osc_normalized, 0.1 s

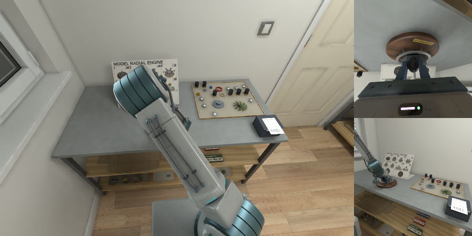R 572 156 81, 63 31 -71, -43 90 1, 28. Base. Head -5 48. Camera 2 144 768, 67 -6 -74, -9 -100 0

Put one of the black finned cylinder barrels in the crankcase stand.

[0.000, -0.003, -0.020, 0.000, 0.000, 0.000, 0.98, 0.000, 0.000, 0.000, 0.000, 0.000]
